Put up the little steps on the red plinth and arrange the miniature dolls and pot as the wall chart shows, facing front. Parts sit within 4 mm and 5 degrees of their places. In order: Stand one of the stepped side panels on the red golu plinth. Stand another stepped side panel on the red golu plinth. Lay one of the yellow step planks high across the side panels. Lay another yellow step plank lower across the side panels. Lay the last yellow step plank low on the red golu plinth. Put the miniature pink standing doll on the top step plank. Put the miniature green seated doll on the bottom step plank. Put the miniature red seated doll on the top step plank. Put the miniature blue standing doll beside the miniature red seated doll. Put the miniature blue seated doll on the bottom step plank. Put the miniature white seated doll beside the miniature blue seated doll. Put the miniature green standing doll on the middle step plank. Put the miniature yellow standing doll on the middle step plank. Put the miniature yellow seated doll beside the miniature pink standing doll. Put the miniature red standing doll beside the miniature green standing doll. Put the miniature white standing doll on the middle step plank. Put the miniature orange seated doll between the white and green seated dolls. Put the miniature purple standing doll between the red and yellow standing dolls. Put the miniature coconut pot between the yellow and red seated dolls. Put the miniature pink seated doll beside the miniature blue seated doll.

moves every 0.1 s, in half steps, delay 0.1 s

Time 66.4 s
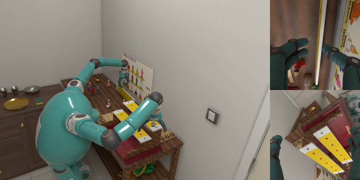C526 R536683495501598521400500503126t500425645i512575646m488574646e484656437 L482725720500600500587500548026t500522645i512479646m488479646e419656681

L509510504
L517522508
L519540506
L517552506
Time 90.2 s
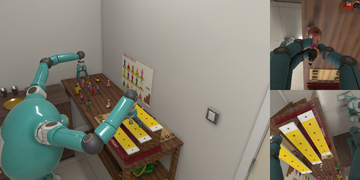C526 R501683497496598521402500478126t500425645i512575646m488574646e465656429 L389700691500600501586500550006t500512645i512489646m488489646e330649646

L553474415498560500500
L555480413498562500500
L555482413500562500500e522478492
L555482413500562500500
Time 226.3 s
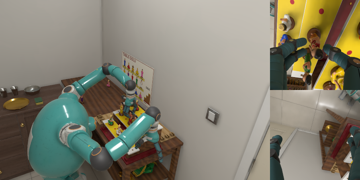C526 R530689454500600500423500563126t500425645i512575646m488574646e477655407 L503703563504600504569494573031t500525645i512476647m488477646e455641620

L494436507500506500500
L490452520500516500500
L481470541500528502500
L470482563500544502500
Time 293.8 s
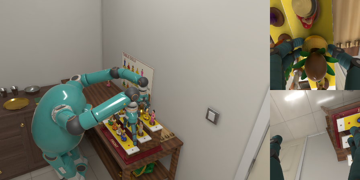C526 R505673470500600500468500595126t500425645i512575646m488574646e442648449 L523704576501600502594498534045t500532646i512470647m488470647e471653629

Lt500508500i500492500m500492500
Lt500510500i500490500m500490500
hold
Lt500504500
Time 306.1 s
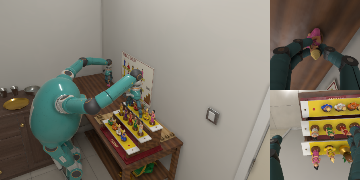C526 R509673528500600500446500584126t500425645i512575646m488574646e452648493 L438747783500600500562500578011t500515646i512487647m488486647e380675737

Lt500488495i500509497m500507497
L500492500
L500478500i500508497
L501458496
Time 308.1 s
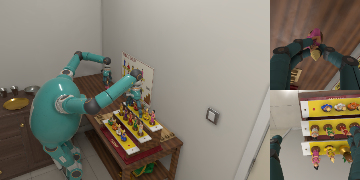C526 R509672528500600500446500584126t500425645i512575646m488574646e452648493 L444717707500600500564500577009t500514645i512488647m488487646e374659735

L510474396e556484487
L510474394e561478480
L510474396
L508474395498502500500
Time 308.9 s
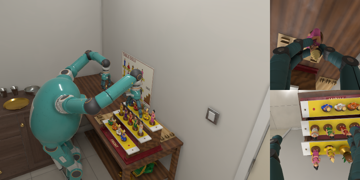C526 R509672528500600500446500584126t500425645i512575646m488574646e452648493 L447707664500600501565499576009t500514645i512488647m488487646e399652725

L510474396498502500500e567468434
L510474396
L508478395
L508472395
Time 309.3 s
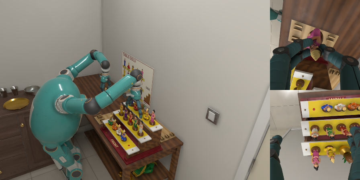C526 R509673528500600500446500584126t500425645i512575646m488574646e452648493 L449701638500600500566500575009t500514645i512488647m488487646e418645706

L508474395
L507474397498502500500
L508476402
L507480420
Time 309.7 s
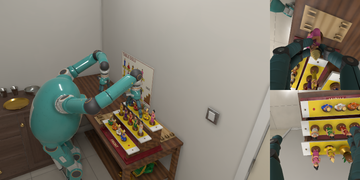C526 R509673528500600500446500584126t500425645i512575646m488574646e452648493 L450695616500600500566500575009t500514645i512488647m488487646e428640687

L504486444
L502492470
hold
hold
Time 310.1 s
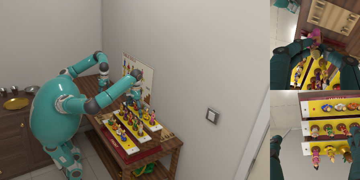C526 R509673528500600500446500584126t500425645i512575646m488574646e452648493 L451693608500600500566500575009t500514645i512488647m488487646e430638680

L500500500
hold
B500499500
B500497500
B500494500
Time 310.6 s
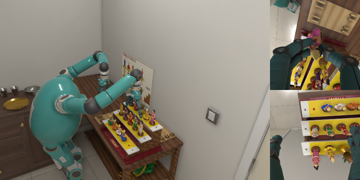C526 R509672528500600500446500584126t500425645i512575646m488574646e452648493 L451693608500600500566500575009t500514645i512488647m488487646e430638680

B500490500
B500487500
B500484500
B500481500
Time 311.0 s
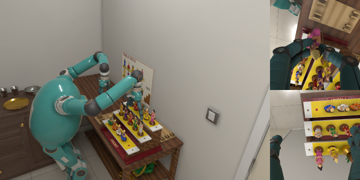C526 R511672523500600500446500584126t500425645i512575646m488574646e454648487 L453693603500600500566500575009t500514645i512488647m488487646e432638674

B501478500
B501476500
B500473500
B500471500
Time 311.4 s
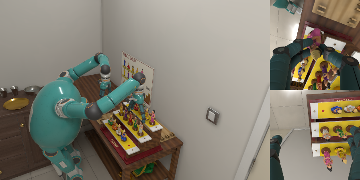C526 R514673515500600500446500584126t500425645i512575646m488574646e457648480 L456693594500600500566500575009t500514645i512488647m488487646e434638667

B500469500
B500467500
B501465500
B501463500
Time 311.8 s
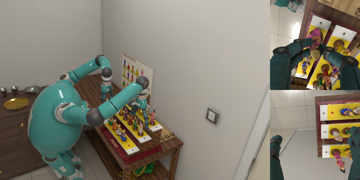C526 R518672501500600500446500584126t500425645i512575646m488574646e461648468 L460693581500600500566500575009t500514645i512488647m488487646e438638655

B500462500
B500462500
B501461500
B501461500
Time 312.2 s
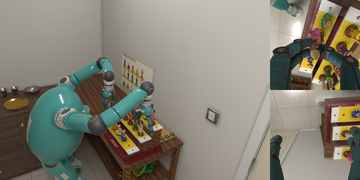C526 R525672484500600500446500584126t500425645i512575646m488574646e468648448 L466693563500600500566500575009t500514645i512488647m488487646e445638635

L502500500 B500461500
B500461500
B500461500
B501463500
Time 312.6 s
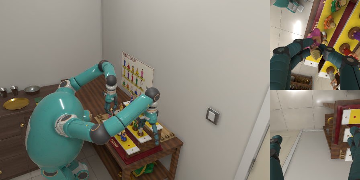C526 R530673469500600500446500584126t500425645i512575646m488574646e472648436 L471693549500600500566500575009t500514645i512488647m488487646e450638623

B501464500
B500465500
B500466500
B500468500
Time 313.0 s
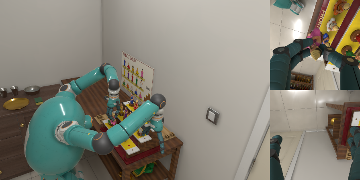C526 R535673455500600500446500584126t500425645i512575646m488574646e477648421 L477693534500600500566500575009t500514645i512488647m488487646e455638608

B500470500
B500473500
B501475500
B501478500
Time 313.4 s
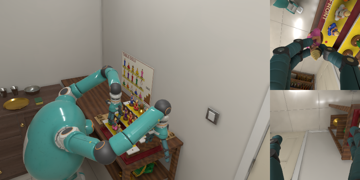C526 R539673442500600500446500584126t500425645i512575646m488574646e481648408 L481693522500600500566500575009t500514645i512488647m488487646e459638595

B500481500
B500484500
B500487500
B500490500
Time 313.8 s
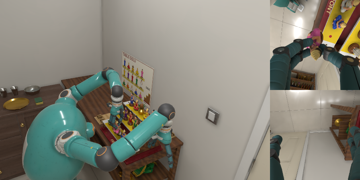C526 R542673435500600500446500584126t500425645i512575646m488574646e484648400 L483693515500600500566500575009t500514645i512488647m488487646e462638587

B500493500
B500496500
hold
hold
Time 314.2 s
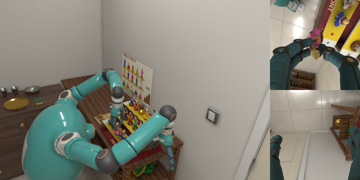C526 R542673432500600500446500584126t500425645i512575646m488574646e485648397 L484693512500600500566500575009t500514645i512488647m488487646e463638584

hold
hold
hold
L506512501500498500500
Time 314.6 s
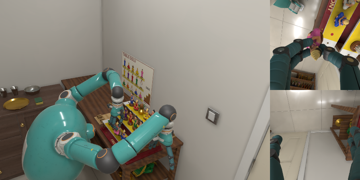C526 R542673432500600500446500584126t500425645i512575646m488574646e485648397 L484693512500600500566500575009t500514645i512488647m488487646e463638584

L513526507500496500500
L522548513502492500500
L532566515502488500500
L539574518500490500500
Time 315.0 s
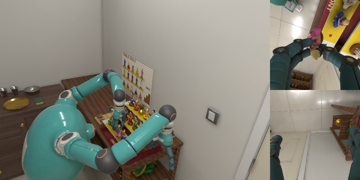C526 R542673432500600500446500584126t500425645i512575646m488574646e485648397 L489703514500600501562499579009t500514645i512488647m488487646e465643585

L543570521500492500500
L542560525500494500500
L542552525
L540546525
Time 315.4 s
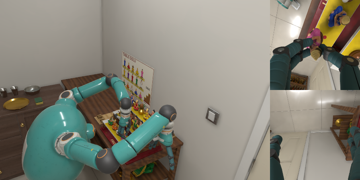C526 R542673432500600500446500584126t500425645i512575646m488574646e485648397 L497715519500600501559500581009t500514645i512488647m488487646e468650587

L534542522
L523536515
L511530508
L504522503
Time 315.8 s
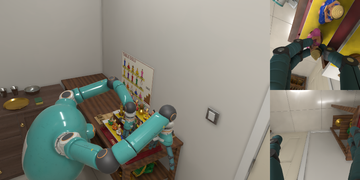C526 R542673432500600500446500584126t500425645i512575646m488574646e485648397 L503724523500600501559500581009t500514645i512488647m488487646e469656589

L500516500
hold
hold
L500504500502500500500t500493497i500506497m500505498
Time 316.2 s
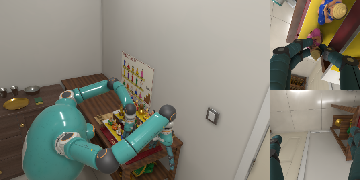C526 R542672432500600500446500584126t500425645i512575646m488574646e485648397 L503727523500600500559500581009t500514645i512488647m488487646e470658589

Lt500497499i500502499m500502499
Lt500501500i500499500m500499500
Lt500502500i500498500m500498500
Lt500503500i500497500m500497500
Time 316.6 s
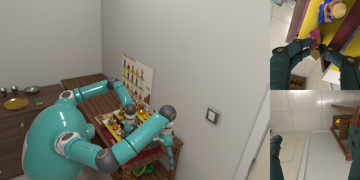C526 R542673432500600500446500584126t500425645i512575646m488574646e485648397 L503727523500600501559499581011t500515645i512487647m488486646e470658588

Lt500504500i500496500m500496500
Lt500509500i500491500m500492500
Lt500507500m500494500
hold
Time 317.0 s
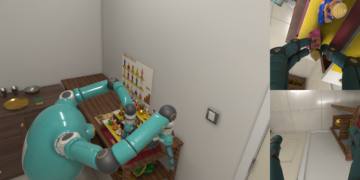C526 R542673432500600500446500584126t500425645i512575646m488574646e485648397 L503727523500600501559499581023t500521645i512481647m488480646e470658588

hold
L500498500
L500486500
L500470500
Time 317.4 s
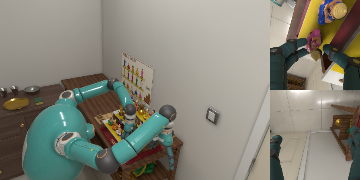C526 R542673432500600500446500584126t500425645i512575646m488574646e485648397 L503726523500600501559499581029t500524645i512477647m488478646e470657588

L500448500
L498434502
L492440509500496500500
L485454521500494500500
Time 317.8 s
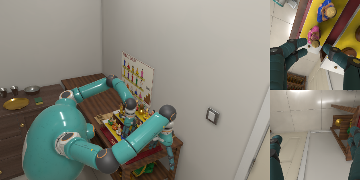C526 R542672432500600500446500584126t500425645i512575646m488574646e485648397 L502714524500600501558499582029t500524645i512477647m488478646e468651589

L471474541500490500500
L459486561500484500500
L449492575500480500500
L442492580500478502500
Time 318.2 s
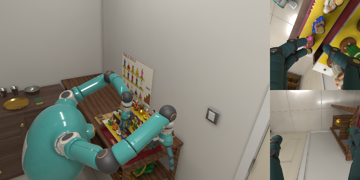C526 R542673432500600500446500584126t500425645i512575646m488574646e485648397 L494710536501600501548499587029t500524645i512477647m488478646e460648602

L440490581500478502500
L442490584500478500500e425486574
L442492584500476500500
L442490584500476502500
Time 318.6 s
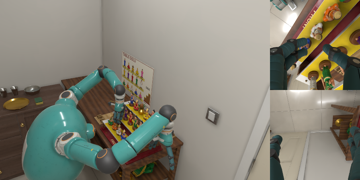C526 R542672432500600500446500584126t500425645i512575646m488574646e485648397 L482708554501600501533499595029t500524645i512477647m488478646e444646618

L442490584500478502500
L443492584500478500500
L445494585500478502500
L449494587500478502500
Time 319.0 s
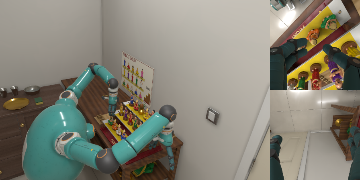C526 R542673432500600500446500584126t500425645i512575646m488574646e485648397 L471706570500600500518500598029t500524645i512477647m488478646e428647629

L454498591502478500500
L458502593502478500500
L466506595500478502500
L473510599500478500500
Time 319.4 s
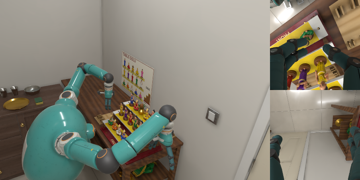C526 R542672432500600500446500584126t500425645i512575646m488574646e485648397 L460706593500600500499500600029t500524645i512477647m488478646e400652638

L479512600502478500500
L479514598502480500500
L482514594500482500500
L484512587500482500500
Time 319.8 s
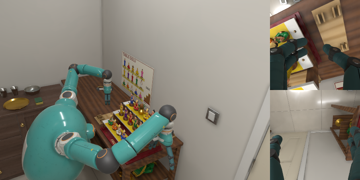C526 R542673432500600500446500584126t500425645i512575646m488574646e485648397 L456709614500600499484501599029t500524645i512477647m488478646e385656638

L488508565502486500500
L492506539502492500500
L496504518
hold
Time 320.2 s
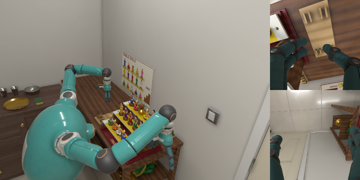C526 R542673432500600500446500584126t500425645i512575646m488574646e485648397 L454710624500600500477500597029t500524645i512477647m488478646e380657637

hold
hold
hold
hold
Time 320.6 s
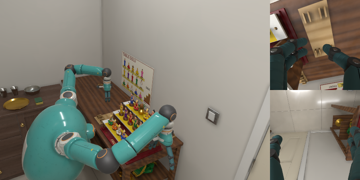C526 R542673432500600500446500584126t500425645i512575646m488574646e485648397 L454710624500600500477500597029t500524645i512477647m488478646e380657637

hold
hold
hold
hold
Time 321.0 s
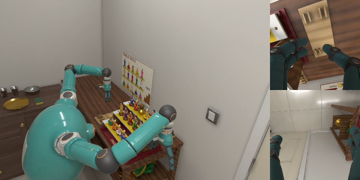C526 R542673432500600500446500584126t500425645i512575646m488574646e485648397 L454710624500600500477500597029t500524645i512477647m488478646e380657637

done
